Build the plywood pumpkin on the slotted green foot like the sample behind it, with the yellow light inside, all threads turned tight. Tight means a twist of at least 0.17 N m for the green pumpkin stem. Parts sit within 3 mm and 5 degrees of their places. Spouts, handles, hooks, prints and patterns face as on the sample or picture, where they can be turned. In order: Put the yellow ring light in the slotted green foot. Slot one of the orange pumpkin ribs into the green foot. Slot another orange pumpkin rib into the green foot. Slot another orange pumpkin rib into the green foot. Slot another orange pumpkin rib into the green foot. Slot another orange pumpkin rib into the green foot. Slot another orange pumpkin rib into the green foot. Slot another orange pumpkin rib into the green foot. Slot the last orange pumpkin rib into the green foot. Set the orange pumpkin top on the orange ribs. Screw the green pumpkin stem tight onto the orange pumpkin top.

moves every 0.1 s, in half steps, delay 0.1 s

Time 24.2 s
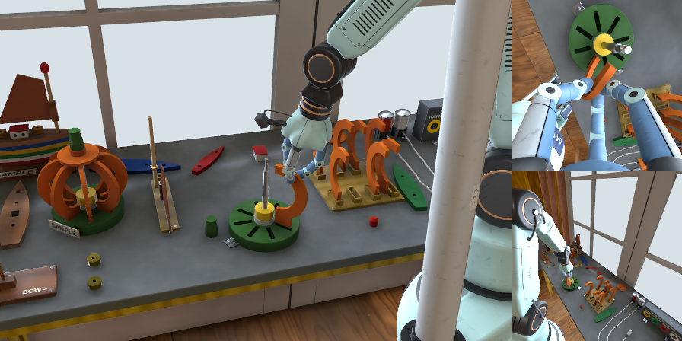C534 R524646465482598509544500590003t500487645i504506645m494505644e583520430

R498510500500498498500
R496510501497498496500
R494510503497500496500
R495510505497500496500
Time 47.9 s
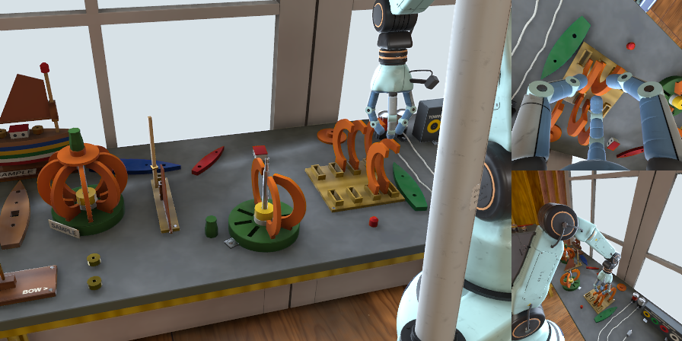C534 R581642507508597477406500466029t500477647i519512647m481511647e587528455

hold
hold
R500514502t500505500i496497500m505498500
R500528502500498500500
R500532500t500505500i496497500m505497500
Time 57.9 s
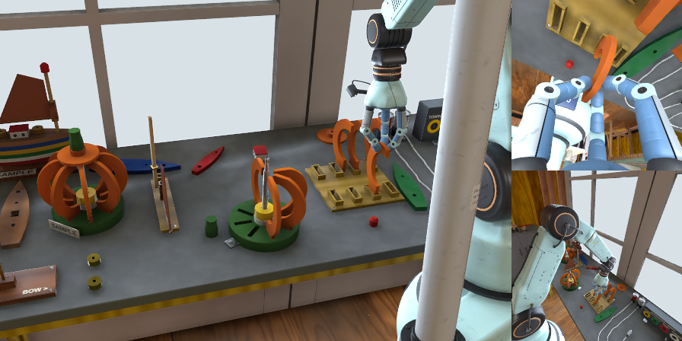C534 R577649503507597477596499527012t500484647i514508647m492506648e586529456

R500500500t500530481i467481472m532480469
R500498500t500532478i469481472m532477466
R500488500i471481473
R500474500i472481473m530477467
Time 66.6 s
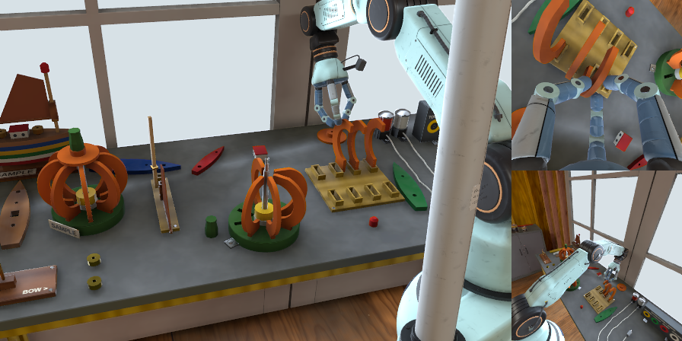C534 R556653536522582448408500462016t500485647i515509646m486508647e569572492

Rt500499500i496497500m502499500
Rt500499500i496497500m499500500
Ri496496500
Ri495496500
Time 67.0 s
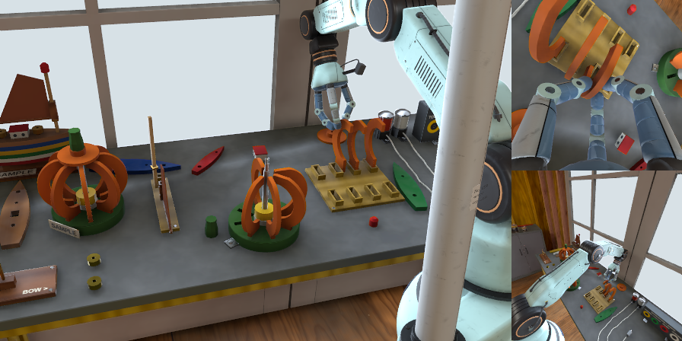C534 R556654536522583448407500462014t500484647i511507647m487508647e569572492

Ri495496499
Rt500507497i492495495m507495497
Rt500520489i478487483m522487485
R498500500t500530481i467480469m533481472
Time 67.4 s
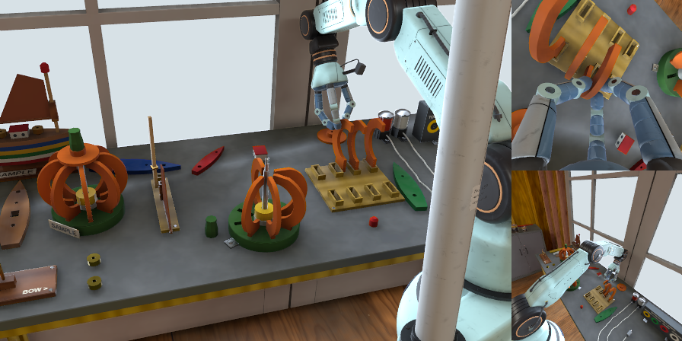C534 R556654536522583448407500462004t500487646i505506645m493506644e569572492

R498488500t500532477i468477466m530481471
R498476500i471477469m528481473
R495466493502504500500i473477470m529481471
R487464482502510500500t500530479i470478468
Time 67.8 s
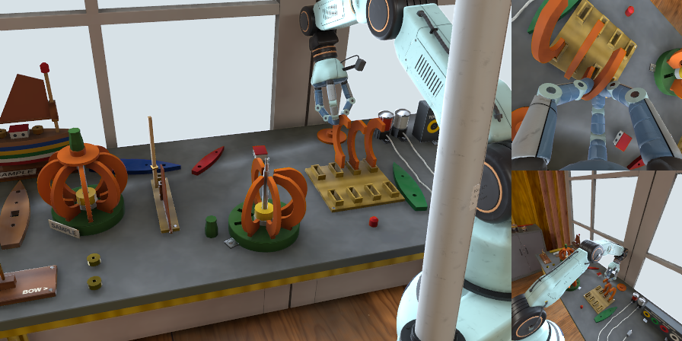C534 R555649536521583448407500463002t500488645i503506644m494506643e570569491

R468460462504522501500
R452460444506534501500
R439462426506544501500
R431466411506550501500
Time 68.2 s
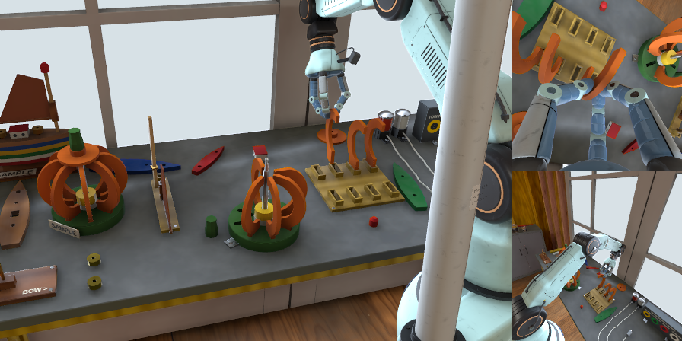C534 R545641524508585448401501486002t500488645i503506644m495506643e570555482

R428478405502554502500
R427490401499556504500i470478467
R431510401497554505500
R433522403494552503500
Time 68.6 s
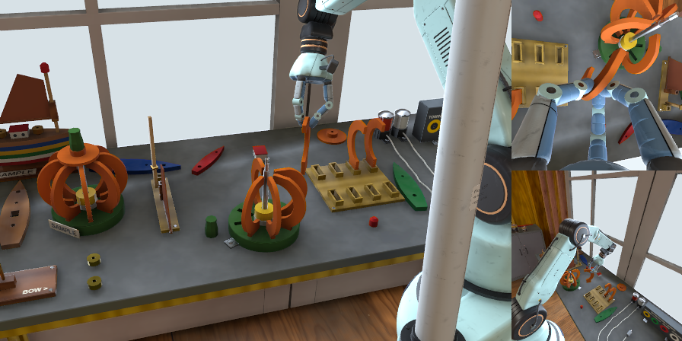C534 R527640501484585450404499529002t500488645i503506644m495506643e570541468

R443532415492546503500
R456534434492536503500
R472532458494522501500
R487524480496512501500
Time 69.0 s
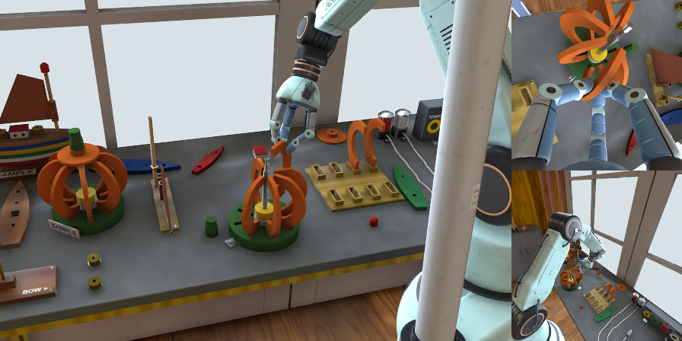C534 R518647489472583452413500550002t500488645i502506644m495506643e569538463

R495514495
hold
hold
hold
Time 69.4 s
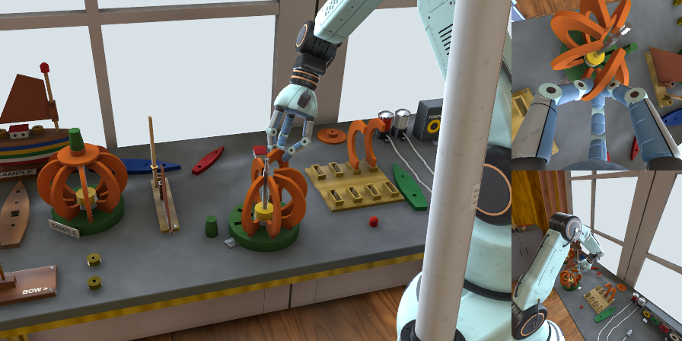C534 R518648488471583452414500551002t500488645i502506644m495506643e569538463

R498502498500494500500
R495502497500488500500
R493502497500486500500
R494500499500488500500
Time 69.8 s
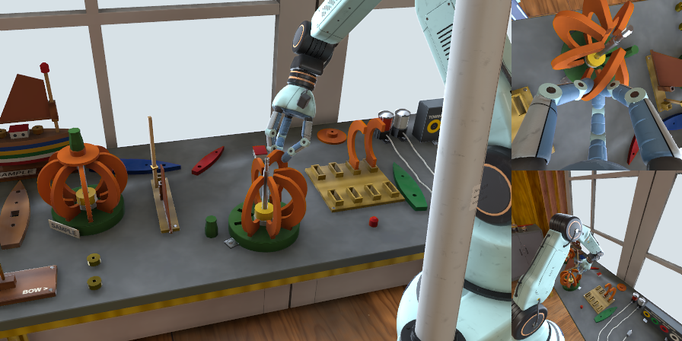C534 R517648488475583449410500544002t500488645i502506644m495506643e567539464

R496500499500492500500
hold
hold
hold
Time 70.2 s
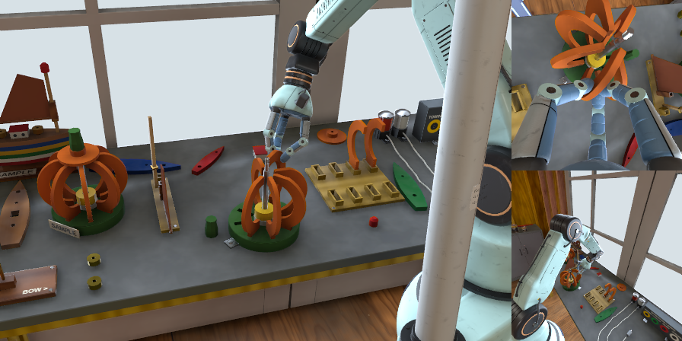C534 R517648488476583449409500542002t500488645i503506644m495506643e567540464

R500502500
R500506502
R500510502
R500510500
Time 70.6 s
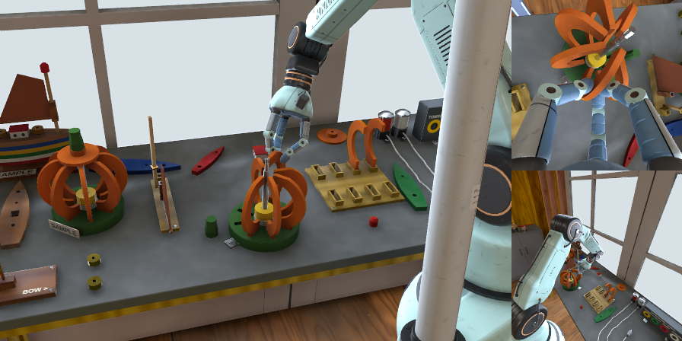C534 R517649488476583449409500542002t500488645i503506644m494506643e566540465

R504510499501500504500
R506508499503500506500
R506510499503500506500
R506510497501500506500
